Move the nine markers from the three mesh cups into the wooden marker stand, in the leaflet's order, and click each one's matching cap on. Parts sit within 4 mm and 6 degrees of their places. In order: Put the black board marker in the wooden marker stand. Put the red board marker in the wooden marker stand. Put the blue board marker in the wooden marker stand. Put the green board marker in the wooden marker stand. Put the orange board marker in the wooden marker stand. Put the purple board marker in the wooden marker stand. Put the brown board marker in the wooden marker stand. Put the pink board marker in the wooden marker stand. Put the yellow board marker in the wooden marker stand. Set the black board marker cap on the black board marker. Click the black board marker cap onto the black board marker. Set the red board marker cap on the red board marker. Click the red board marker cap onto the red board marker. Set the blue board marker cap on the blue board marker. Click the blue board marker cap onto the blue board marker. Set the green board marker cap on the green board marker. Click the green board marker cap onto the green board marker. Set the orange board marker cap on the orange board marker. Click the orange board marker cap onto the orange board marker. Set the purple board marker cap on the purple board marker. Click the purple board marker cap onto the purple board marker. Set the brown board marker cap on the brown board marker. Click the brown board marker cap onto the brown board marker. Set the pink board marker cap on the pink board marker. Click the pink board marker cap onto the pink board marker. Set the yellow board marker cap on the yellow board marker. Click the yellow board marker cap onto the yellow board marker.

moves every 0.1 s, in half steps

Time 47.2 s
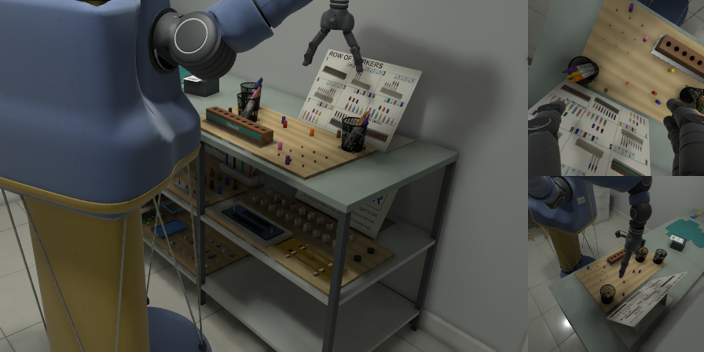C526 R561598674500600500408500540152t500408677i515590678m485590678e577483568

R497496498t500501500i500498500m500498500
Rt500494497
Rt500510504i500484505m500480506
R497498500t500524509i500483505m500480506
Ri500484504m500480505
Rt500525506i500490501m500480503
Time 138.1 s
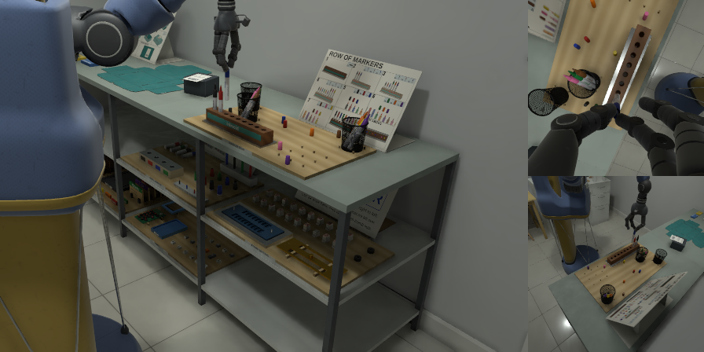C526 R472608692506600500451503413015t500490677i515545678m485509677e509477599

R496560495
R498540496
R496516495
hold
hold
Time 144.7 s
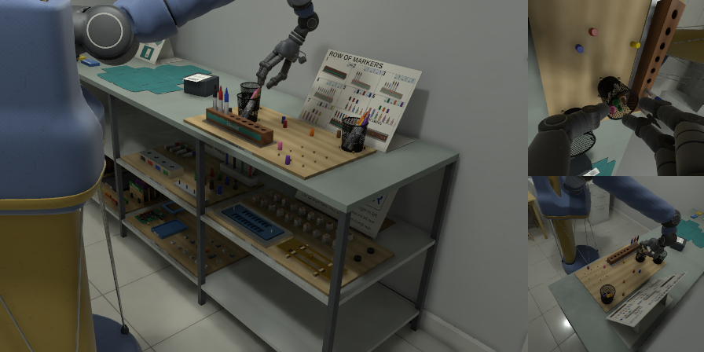C526 R507628714447584490443456431032t500478676i515545678m485521678e523507618

hold
hold
R489510494500500497500
R482522491500502497500
R479524491
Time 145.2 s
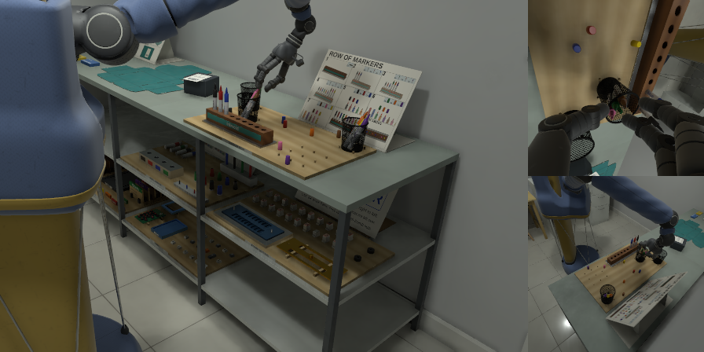C526 R505631713448585490442457431032t500478676i515545678m485521678e524509617

R485518493501500498500
R486516495
R486514495
hold
R497500498
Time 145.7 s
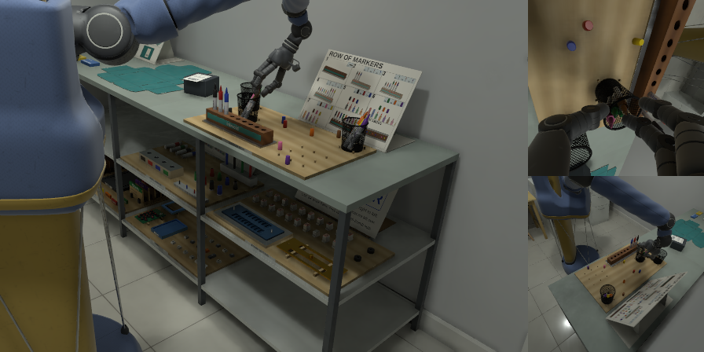C526 R502636712449585490442457431032t500478676i515545678m485521678e525512616

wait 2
Rt500503501m500497501
hold
Rt500503501
R497496498t500504500m500496500
Rt500505499m500496499
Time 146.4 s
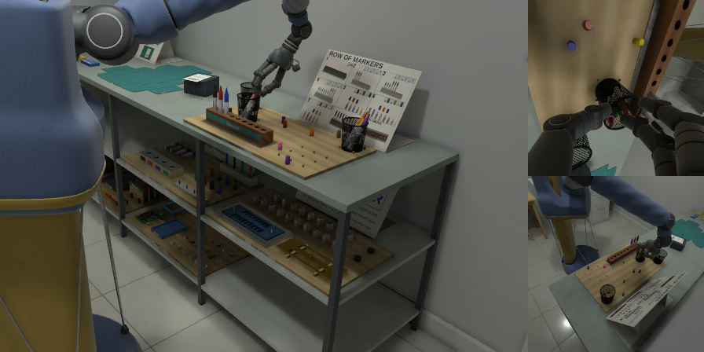C526 R502636712449585490442457431026t500482677i515545678m485517679e525512616

Rt500506499m500495499
Rt500506499m500495499
Rt500505499m500496499
Rm500496499
Rt500503499m500496499
